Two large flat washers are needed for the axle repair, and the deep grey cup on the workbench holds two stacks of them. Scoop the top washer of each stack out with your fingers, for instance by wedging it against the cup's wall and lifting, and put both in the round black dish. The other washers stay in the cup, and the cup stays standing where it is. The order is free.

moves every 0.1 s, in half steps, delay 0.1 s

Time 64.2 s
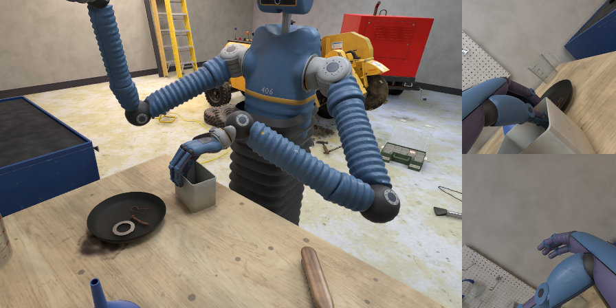C528 R383487466536487407407506463116t515473639i523611642m506611642r489611637e401611557 L469612422460587471570550550008t515471644i523448643m506448643r490445637e617629425

Lt500497500i500501499m500501499r500501499
Lm500499499r500501500
L502498501r500500501
Lm500501499
Lr500501500
hold
L502494501r500502499e499494497
L502490501
L500484500
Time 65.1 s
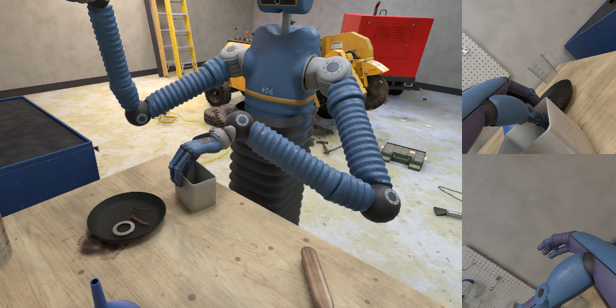C528 R383487466536487407407506463116t515473639i523611642m506611642r489611637e401610557 L469612422460587471570550551008t515470644i523448642m506448642r490446638e617628425

L502478501r500501500
L502474501
L501476503
L501484503
Lr500501500
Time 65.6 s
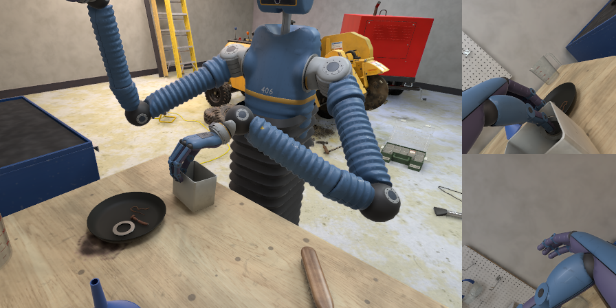C528 R383487466536487407407506463116t515473639i523611642m506611642r489611637e401611557 L468608422460587471570550551007t515470644i523448642m506448642r490447638e615627423

L503494502m501500500
Lt501498500
hold
Lm499501500
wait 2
L502496501t500498500
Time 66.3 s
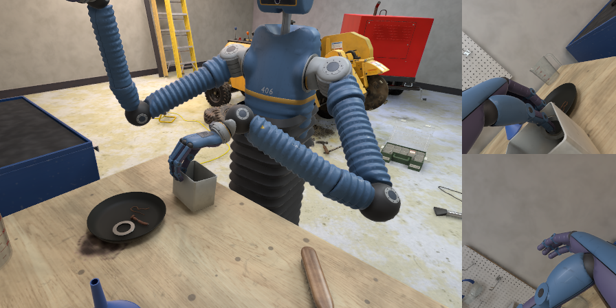C528 R383487466536487407407506463116t515473639i523611642m506611642r489611637e401611557 L469608422460587471570550551007t515470644i523448642m506448642r490447638e616626423

L500496500
L498494499
hold
L500492500
L500492500
L500492500
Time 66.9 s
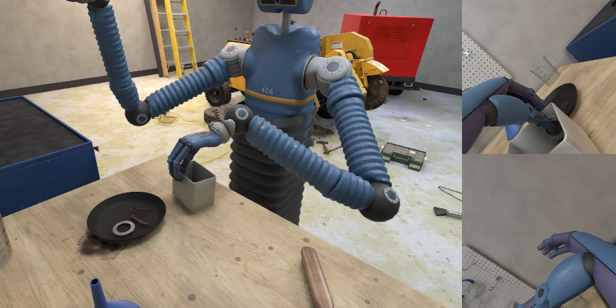C528 R383487466536487407407506463116t515473639i523611642m506611642r489611637e401611557 L468607421460587471570550551007t515470644i523448642m506448642r490447638e615626423

hold
hold
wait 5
L499492502
L500488500
L500486500
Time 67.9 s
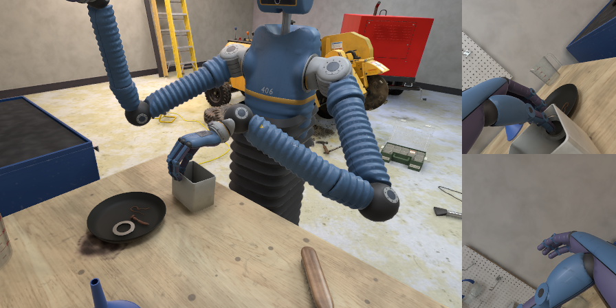C528 R383487466536487407407506463116t515473639i523611642m506611642r489611637e401611557 L467606421460587471570550551008t515470644i523448642m506448642r490448638e614626423

L500488500
L500488500r500501500
L500488500
hold
hold
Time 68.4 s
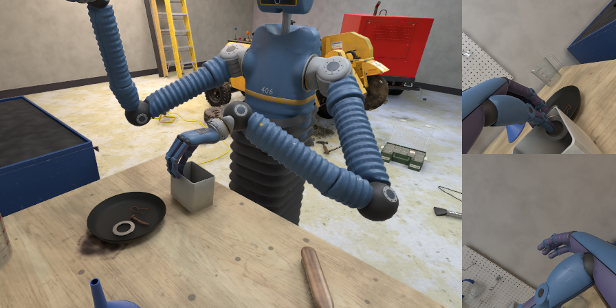C528 R383487466536487407407506463116t515473639i523611642m506611642r489611637e401611557 L467604420460587471570550551008t515470644i523448642m506449642r490448638e613625422

Lr500501500
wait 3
Lt499498500
hold
Lt500496500r500501499
L503500502
L504502505i499502499
L506504506
L509502505
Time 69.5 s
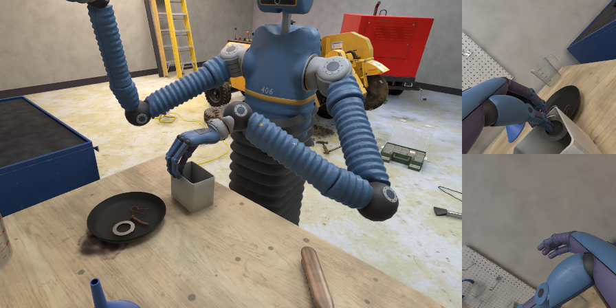C528 R383487466536487407407506463116t515473639i523611642m506611642r489611637e401611557 L467605421460587471570550551007t515470644i523447642m506448642r489448638e614626423

L512500507
L514496508
L513496510
L513496510
L513496510
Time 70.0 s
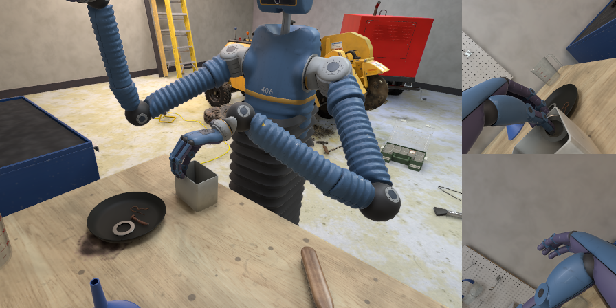C528 R383487466536487407407506463116t515473639i523611642m506611642r489611637e401611557 L470606423460587471570550550007t515470644i523447642m506448642r489448638e616626423

L509496508
L507496507m500501499
hold
L502496501
hold
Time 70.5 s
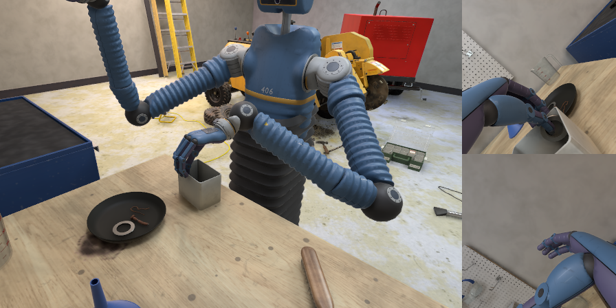C528 R383487466536487407407506463116t515473639i523611642m506611642r489611637e401611557 L471606424460587471570550551007t515470644i523447642m506448642r489448638e617626423

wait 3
Lr500501500
hold
Lt500497500i500502500
hold
L500496500t500498500r500502499
L500494500e498496496
L500492500i500501499m501500500e496494495
L500490500r500501500e495496497
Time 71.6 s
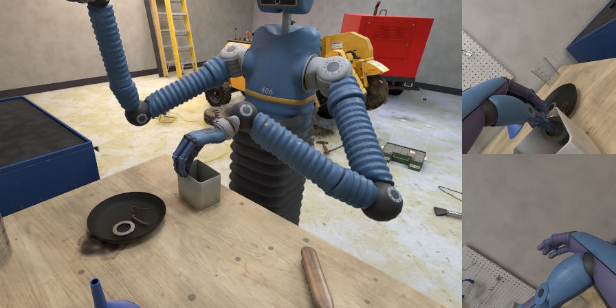C528 R383487466536487407407506463116t515473639i523611642m506611642r489611637e401611557 L471606423460587471570550551008t515471644i523448643m506448642r489449638e617625423

hold
L501490503
L501490503
L502488501r500501499
L502490501
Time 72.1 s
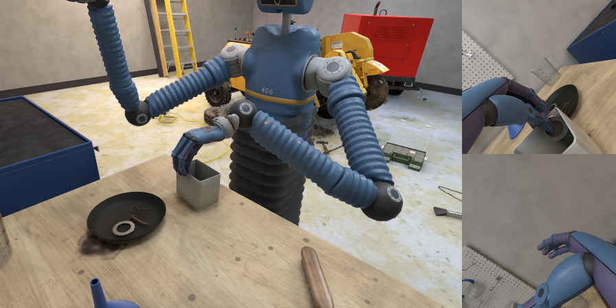C528 R383487466536487407407506463116t515473639i523611642m506611642r489611637e401611557 L471604423460587471570550551008t515471644i523447643m507448642r489450638e616625422

L502490501
hold
L501492503t500498500
hold
hold
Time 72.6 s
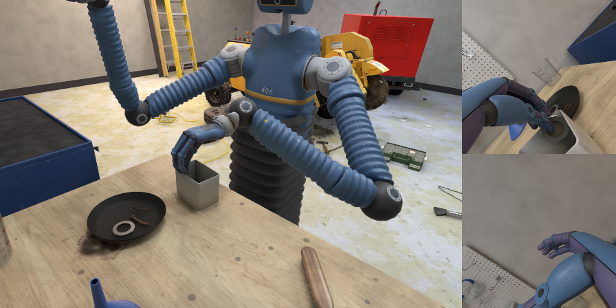C528 R383487466536487407407506463116t515473639i523611642m506611642r489611637e401611557 L471603423460587471570550551006t515469644i523448642m507448642r489450637e615624422

L502498501
hold
hold
L502496501501500498500t500497500i499502500
L502494501502500497500t500494500i499504499m499502500
L502492501503500495500t500493500
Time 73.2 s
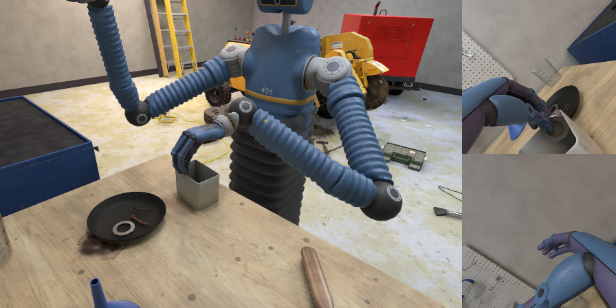C528 R383487466536487407407506463116t515473639i523611642m506611642r489611637e401611557 L471603423460587471571549551006t515469644i523448642m506448642r489450637e615624422

L502492501503500495500i500504498m500502499
L502490501502500497500
L502490501502500497500
L503488502t501494500i499503499
L503488502
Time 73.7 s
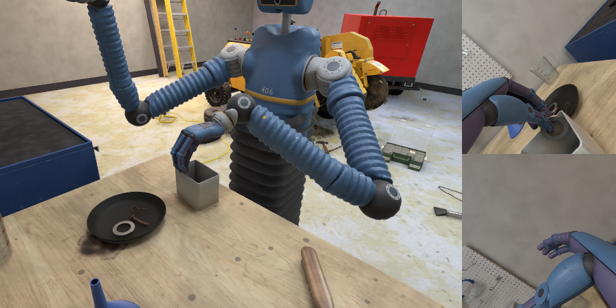C528 R383487466536487407407506463116t515473639i523611642m506611642r489611637e401611557 L471602423464589474573545552003t515468644i523450642m506450642r489450637e613622420

hold
hold
hold
L502480504t501493499i499504498
L502460504501500498500
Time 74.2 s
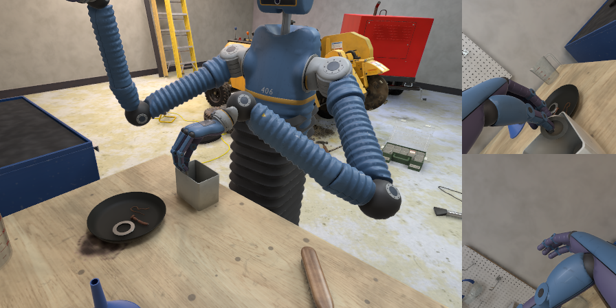C528 R383487466536487407407506463116t515473639i523611642m506611642r489611637e401611557 L471599423464589474573545552003t515467644i523449642m506450642r489450637e612621420

L502444504
L497436501501500498500t501493500i500504499m500502500
L486442492502500497500e463466484
L472456485503498495500e454470486
L451482477503496495500t501493500m499503499e440482494
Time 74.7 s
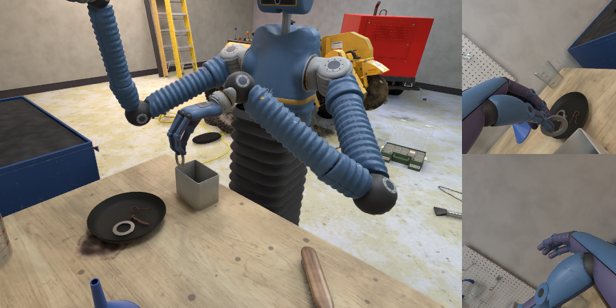C528 R383487466536487407407506463116t515473639i523611642m506611642r489611637e401610557 L468586422467591475574541553002t515467644i523450642m506449642r489450637e603613416

L433504471505492496500e429494501
L424520468506492494500
L423524469504492493500
L426526471503492495500
L429528471503492495500
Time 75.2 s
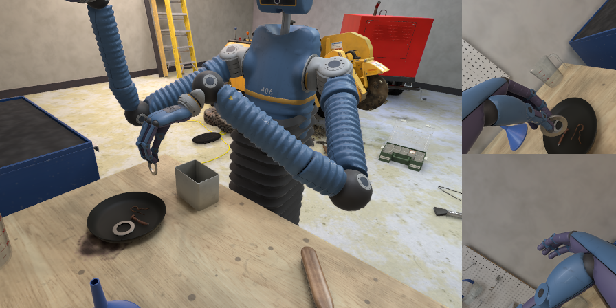C528 R383487466536487407407506463116t515473639i523611642m506611642r489611637e401611557 L449592413474594478572534560002t515467644i523450642m506450642r489450637e585612417

L432534470505492496500
L438546471506492494500e444502515
L453560474507492493500
L467566477508492491500
L475564483507492493500
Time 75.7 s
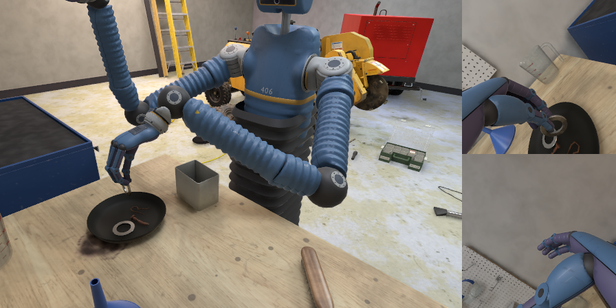C528 R382487466536487407407506463116t515473639i523611642m506611642r489611637e401611557 L434606406483597483570525568002t515467644i523450642m506450642r489450637e572613421

L482548487506494494500
L493526493
L501506498
hold
hold
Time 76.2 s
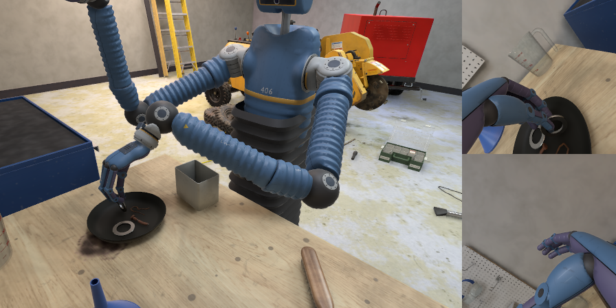C528 R383487466536487407407506463116t515473639i523611642m506611642r489611637e401610557 L431614404486598485568521570002t515467644i523450642m506450642r489450637e569615423

hold
hold
L503496499
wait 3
L501500498509500494500
L497506493516500486500t500495499i499502499m500503498
L491506488518500483500
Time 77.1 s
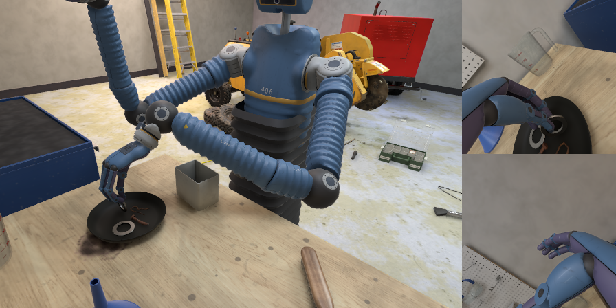C528 R383487466536487407407506463116t515473639i523611642m506611642r489611637e401610557 L431614404489599489569516571002t515467644i523450642m506450642r489450637e566614423

L486504484518500483500i499502500m500502499
L484506483513500487500t501495500i500502500
L487512483t501496500e477486503
L491514485501500498500
L492516486
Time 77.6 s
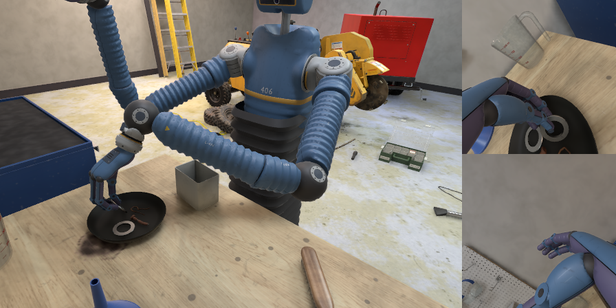C528 R382487466536487408407506463116t515473639i523611642m506611642r489611637e401610557 L427617400500600499570500571004t515468644i523449643m506449643r489450637e559609423

L494516491
L495516492
L497512493t500496500
L499510497
L501504498
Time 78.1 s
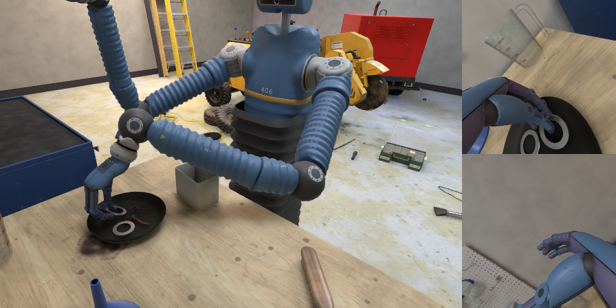C528 R383487466536487407407506463116t515473639i523611642m506611642r489611637e401610557 L425622398501600500570500571006t515468644i524448643m506448643r489450637e558610424

Lt501495500
hold
hold
Lt500498500i499502499m500502499
L501496498t499500500i500499500m500500501
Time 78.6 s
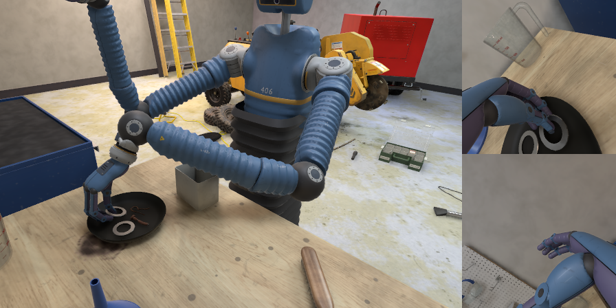C528 R383487466536487408407506463116t515473639i523611642m506611642r489611637e401610557 L425622398501600500570500571006t515469644i524448643m506448643r489450637e558611424

Lt500501500m500499500r500499500
L501496498
L501496498
Lt500501500i500500499m500499499r500499500
Lt500505500i500496499m500496499r500495500
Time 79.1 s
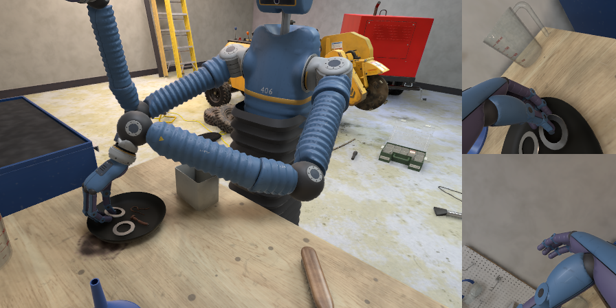C528 R383487466536487408407506463116t515473639i523611642m506611642r489611637e401610557 L425622397501600500570500572009t515470644i524446644m506446644r489449637e558610425

Lt500510500i500491499m500492499r500491500
Lt500510500i499491499r500491500
Lt500505500i499496499r500494500
hold
Lt500502500i500499500m500498499r500497500
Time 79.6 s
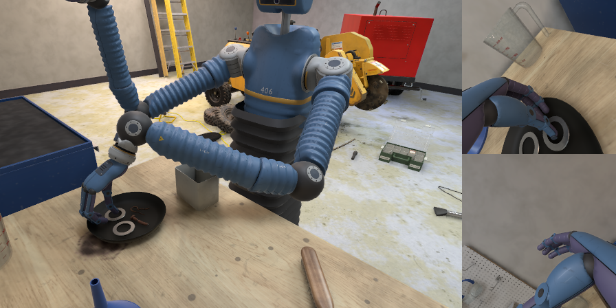C528 R383487466536487408407506463116t515473639i523611642m506611642r489611637e401610557 L425622397500600500570500572026t515479644i523437642m506438643r489439637e558610425

L503492499r500497500
L504484500t500502500m500499500
L505468503t500504500i500497500m500497500r500497500
L509454505t500502500i500498500m500498500
L511442505498500503500t500505500i500496500m500495500r500495500
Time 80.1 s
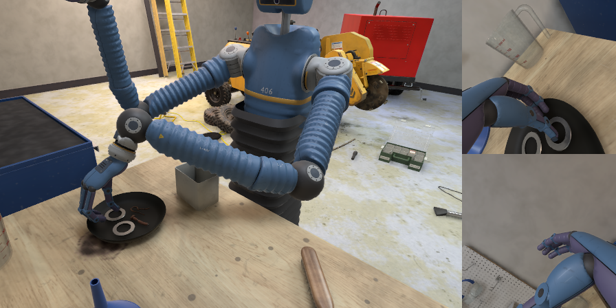C528 R383487466536487408407506463116t515473639i523611642m506611642r489611637e401610557 L425618397500600499570500571032t515482644i523435642m506435642r489434637e557608424

L517436503494502506500t500502500i500498500m500498500r500498500
L531424500492502509500t500505500i500496500m500496500r500496500
L546418493491502511500t500502500i500498500m500499500r500499500e535478477
L565424486491502511500t500505499i500495500m500496500r500495500
L578436480490502508500t500502500i500498500m500498500r500498500
